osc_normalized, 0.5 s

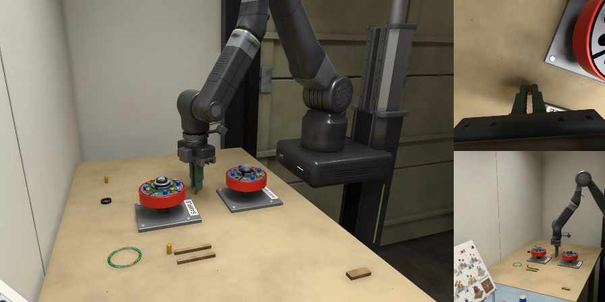R 513 77 28, 0 0 -100, -42 91 0, 8. Base. Camera 691 882 395, -30 -90 -31, -95 31 1

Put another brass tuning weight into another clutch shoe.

[-0.001, 0.000, 0.103, 0.000, 0.000, 0.000, 1.00, 0.000, 0.000, 0.000]
